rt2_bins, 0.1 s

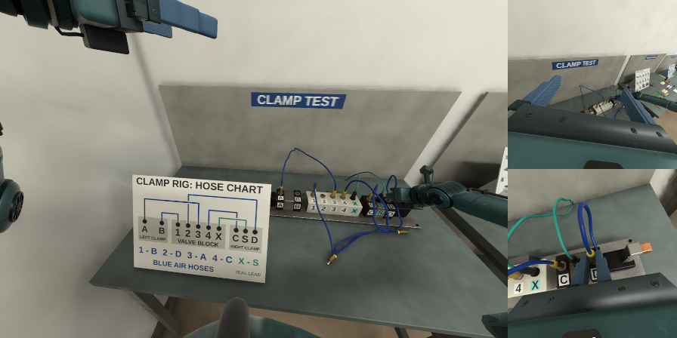R 541 -589 106, 68 -15 -71, -21 -98 1, 13. L 441 66 602, 67 -72 -18, -74 -68 -3, 110. Base. Camera 116 -8 578, 81 -7 -58, -9 -100 0

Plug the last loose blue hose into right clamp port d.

0 128 128 125 128 128 128 255 128 128 128 128 128 128 0 128 128 128
